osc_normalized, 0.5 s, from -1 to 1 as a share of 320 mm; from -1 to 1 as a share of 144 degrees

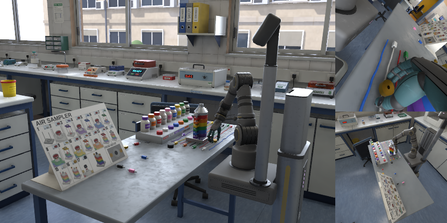R 294 -178 16, 0 0 -100, 27 96 0, 44, tips 13 12 105, 18 68 105, 4 68 105. Base. Camera -365 1462 606, 50 -83 -24, -86 -52 1

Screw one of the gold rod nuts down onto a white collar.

[0.000, 0.000, 0.000, 0.000, 0.000, 0.000, 0.40, -0.003, 0.032, 0.000, 0.000, -0.034, 0.000, 0.000, -0.031, 0.000, 0.000, 0.000, 0.000]
